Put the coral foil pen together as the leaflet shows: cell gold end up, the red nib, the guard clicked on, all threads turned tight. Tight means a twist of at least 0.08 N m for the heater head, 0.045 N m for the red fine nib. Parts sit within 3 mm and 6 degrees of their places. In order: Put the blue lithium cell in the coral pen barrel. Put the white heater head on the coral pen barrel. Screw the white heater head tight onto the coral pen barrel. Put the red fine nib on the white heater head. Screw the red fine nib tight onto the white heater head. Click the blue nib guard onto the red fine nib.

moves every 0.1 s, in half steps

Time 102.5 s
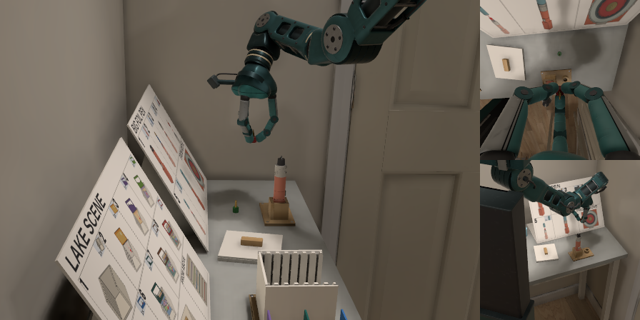C518 R510581539500600500552500585008t500488652i510506652m487507652e553521496

R510492492i488494493m513491492 B456501486
Ri488494493m513491492 B463502488
Ri488494493m512491492 B478502489
Ri488494493m512491492
Ri488494493m513491492
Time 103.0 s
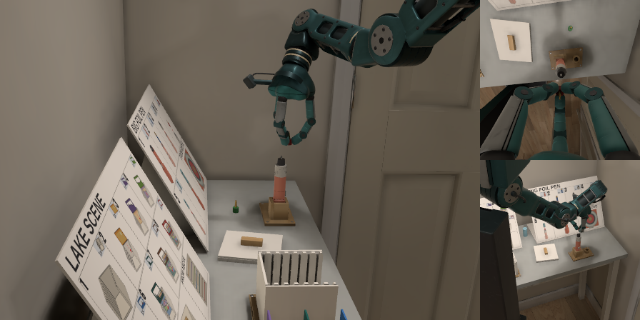C518 R528579531499600501555500584008t500488652i510506652m487507652e567521488

Ri488494493m513491492
Ri488494493m513491492
Ri488494493m512491492
Ri488494493m512491492
Ri488494493m512490492
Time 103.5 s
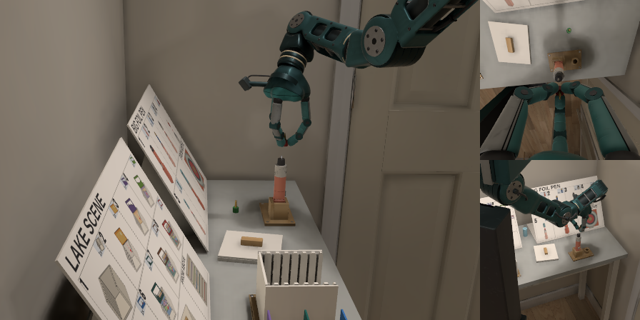C518 R526580532499600500554500584008t500488652i510506652m487507652e567521489

Ri488494493m512490493
Rt499510495i488494493m512490493
Rt499510495i488494493m512490493
Ri488494493m513490492 B500500500
Ri488494493m513490492
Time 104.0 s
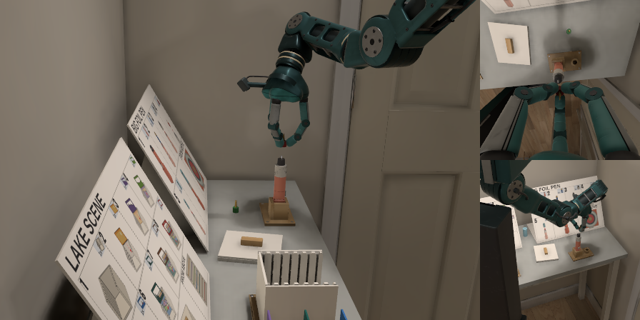C518 R525580532500600500554500584008t500488652i510506652m487507652e567521488

Ri488494493m513490492
Ri488494493m513490492
Ri488494493m513490492
Ri488494493m513490492
Ri488494493m513490492
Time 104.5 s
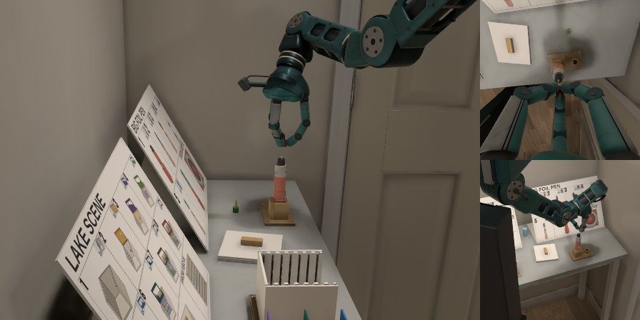C518 R525580532500600500554500584008t500488652i510506652m487507652e567521488

Rt499510495i488494493m513490492
Rt499510495i488494493m513490492
Rt499510495i488494493m513490492
Rt499510495i488494493m513490492
R498504499t499510495i488494493m513490492
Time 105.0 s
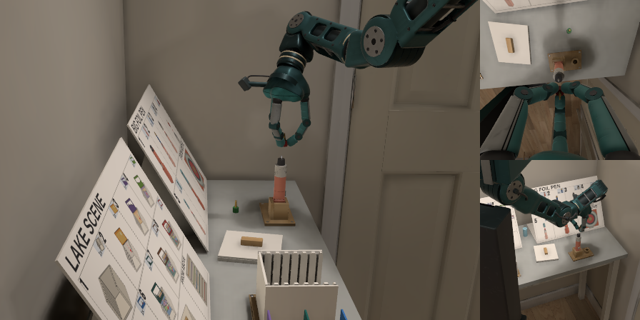C518 R525580532500600500554500584008t500488652i510506652m487507652e567521488

R498506499t499510495i488494493m513490492
R497508498t499510495i488494493m513490492
R497508498t499510495i488494493m513490492
R497508498t499510495i488494493m513490492
R498508499t499510495i488494493m513490492
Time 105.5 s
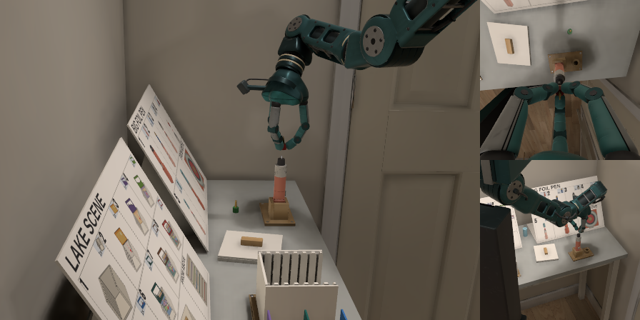C518 R525582531500600500554500584008t500488652i510506652m487507652e566521488

R498508499t499510495i488494493m513490492
R498508499t499510495i488494493m513490492
R498510499t499510495i488494493m513490492
R498510499t499510495i488494493m513490492
R500510500t499510495i488494493m513490492
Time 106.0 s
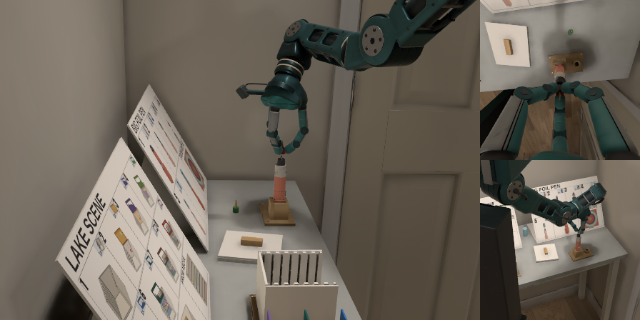C518 R524584531500600500554500584008t500488652i510506652m487507652e566521488

R500510500t499510495i488494493m513490492
R500510500t499510495i488494493m513490492
R500508500t499510495i488494493m513490492
R500508500t499510495i488494493m513490492
R500512500t499510495i488495493m513490492
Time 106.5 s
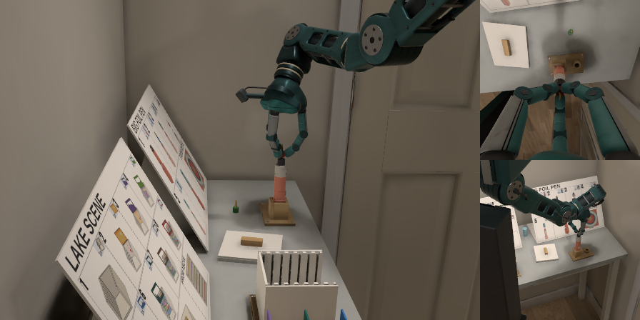C518 R524586531499600500554500584008t500488652i509505652m487507652e566521489

R500500500t499510495i488495493m513490492
Rt499509495i488495493m512490492
Rt499509495i488495494m513490492
R500500500t499509495i488495494m513490492
Rt499510495i488495494m512490492
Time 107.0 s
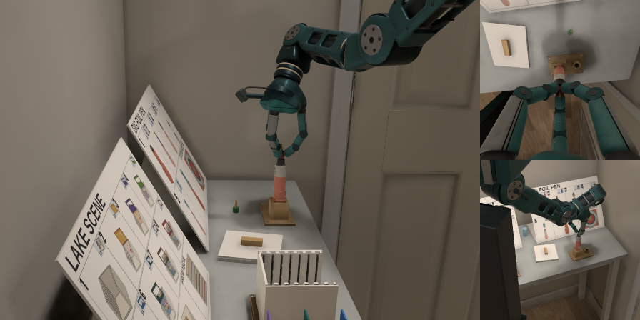C518 R524586531500600500554500584008t500488652i510506652m487507652e566521489

Ri488495494m513490492
Rt499510495i487494493m514489491
R500500500500502500500t499512494i484492491m516488490
R500500500500504500500t499512493i484492490m516488489
R500502500500508500500t499512493i484492490m516488489
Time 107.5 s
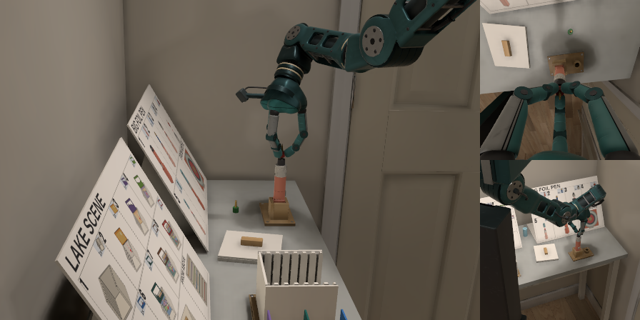C518 R524586531500600500556500583008t500489651i509505652m487507652e566521488

R500500500500514500500t499512493i484492490m516488489
R500500500500540500500t499512494i484493491m516487489
R500502500500570500500t499512494i484493491m516487489
R501500498500588500500t499512494i484493491m516487489
R501500498500594500500t499512494i484493491m516487489
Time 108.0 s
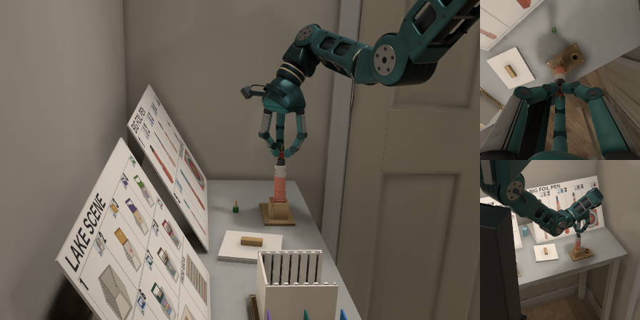C518 R524586531500600500590500544008t500488651i509505652m487507652e571528482

R501502498500596500500t499512494i484493491m516487489
R500502500500594500500t499512494i484493491m516487489
R498500499500592500500t499512494i484493491m516487489
R499500497502592501500t499512494i484493491m516487489
R499502497502594501500t499512494i484493491m516487489
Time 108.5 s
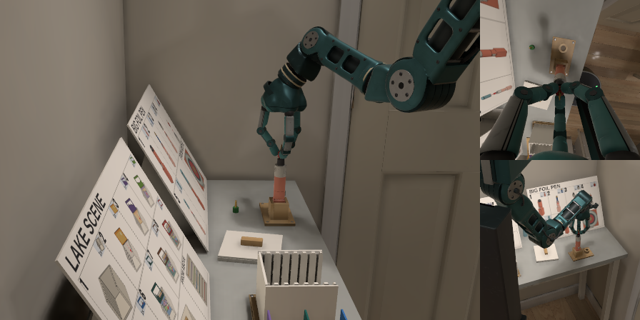C518 R525586531500600500592500462008t500488652i509505652m487507652e575537470

R498502499500592500500t499512494i484493491m516487489
R498500499500562500500t499512494i484493491m516487489
R498500499502528501500t499512494i484493491m516487489
Rt499512494i484493491m516487489
R500500500501500498500t499512494i484493491m516487489
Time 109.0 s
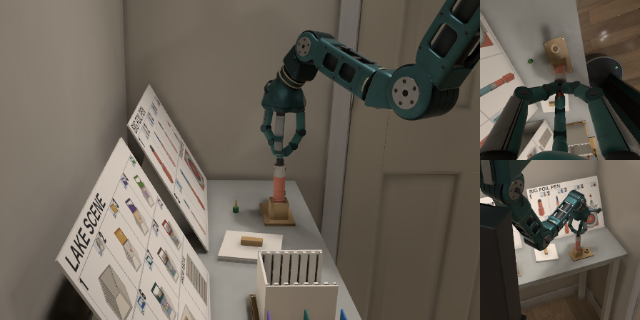C518 R524586531499600500572501431008t500489652i509505652m487507652e575539465

Rt499512494i484493491m516487489
Rt499511495i486494493m514489491
Rt500504498i494497497m506495497
R502502501500496500500t500499500i500500499m499500500
R504502500500492500500t500499500i501500500
R504502500498486499500t500498500i501501500m499501500
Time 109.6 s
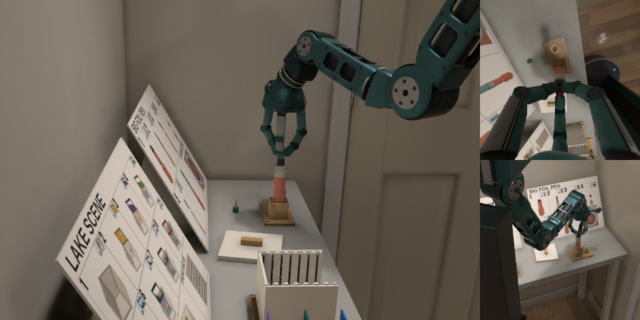C518 R525586531500600501575500434012t500487652i511506652m486508652e575539465

R503502499498456499500t500498500i502501500m498501500
R502500501498420499500t500498500
R501500503500398500500i502501500
R499500502499392502500m500500499
R499500502499390502500t500499500i502501500m501499500
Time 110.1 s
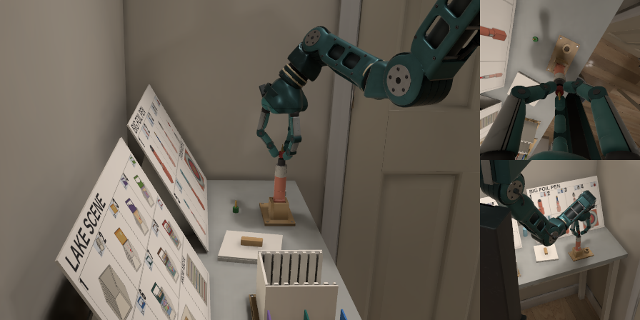C518 R525587531501600500600499495016t500484652i513508652m484509652e574535473

R499498502499390502500
R499498502500392500500t500499500
R499498502500392500500t500499500i501501500
R500500500500392500500t500499500
R500500500498394499500t500499500m499500500
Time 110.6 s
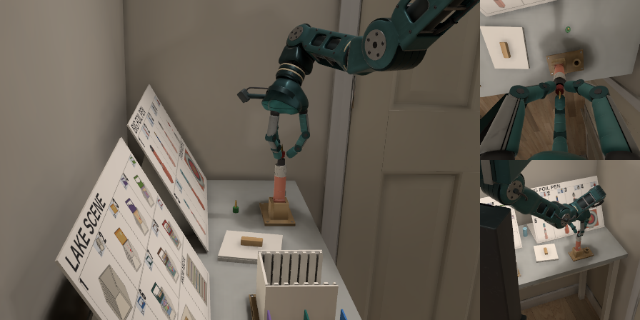C518 R525587531500600501552499586018t500483652i515509652m485508652e567523487

R498498499498426499500
R498496499499468502500
R501500498500494500500
hold
Rt500501500i499500500m501499500
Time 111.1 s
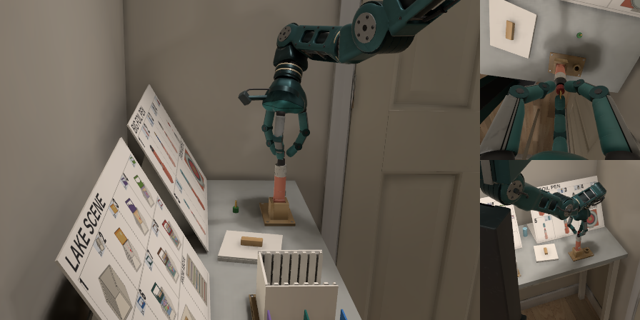C518 R525586531500600500530500595018t500482652i515509652m485509652e563516492

R499500502500502500500t500504500i496498500m504498500
R499502502500504500500t500504500
R500502500500508500500t500504500i496498500m504498500
R500500500500514500500t500500501i498499500m504498500
R502500501500544500500t500502499i497498498m503498498
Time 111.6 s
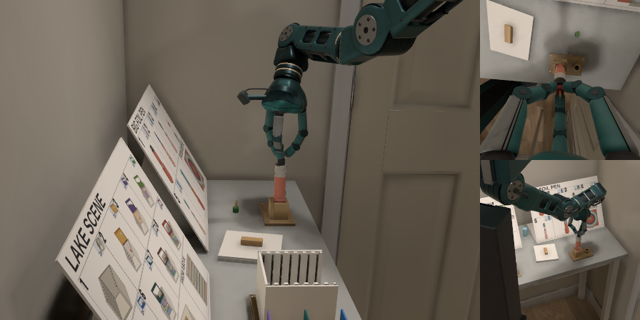C518 R525586531500600500538500592012t500485653i512507653m488507653e563517491

R502502501500582500500t500508496i490494494m509495494
R501502498500604500500t500513493i484491490m515491490
R499500497500608500500t500514493i483490490m516491490
R501500498502608501500
R501500498502608501500i484491490
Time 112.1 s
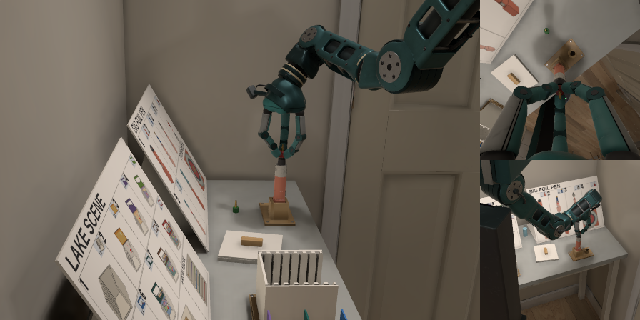C518 R525587531501600500597499525008t500487652i511506652m489506652e572531479

R499500497502608501500
R498500499500608500500
R498500499500608500500
R500500500502606501500
R498498499502574501500
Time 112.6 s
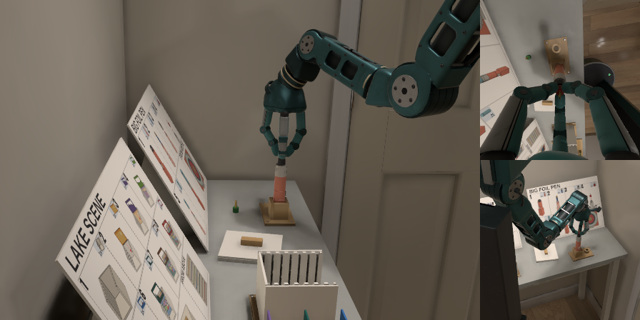C518 R525587531500600500581499442008t500487652i511506652m489506652e575538467

R498498499502532501500
hold
hold
R500500500500498500500t500511494i487492492m513492492
R501500498500494500500t500505498i494497497m506497497
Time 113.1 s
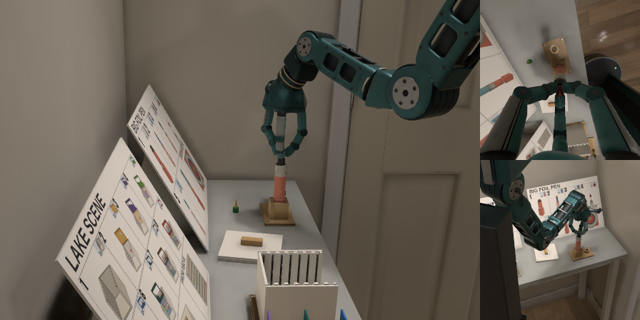C518 R525586531500600500573500431008t500487652i511506652m489506652e575539465

R501500498500490500500t500499500i501500500m499500500
R501500498500482500500t500499500
R500500500498448499500t500498500i501501500m499501500
R500500500498414499500t500498500i502501500m498501500
R501500503500396500500
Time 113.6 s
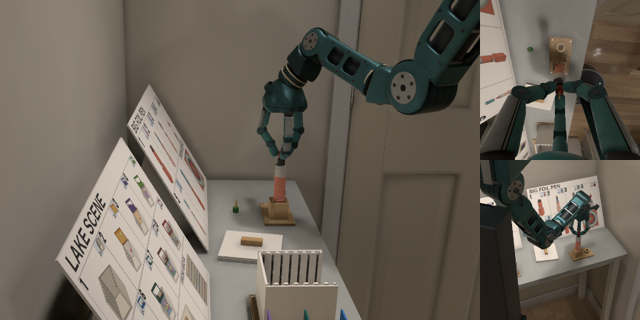C518 R525587531501600500596499470014t500484652i513508652m487508652e575538469

R501500503500392500500
R499500502500392500500
R500500500499392502500
R500500500499392502500
R499498502500392500500t500499500i501501500m499500500
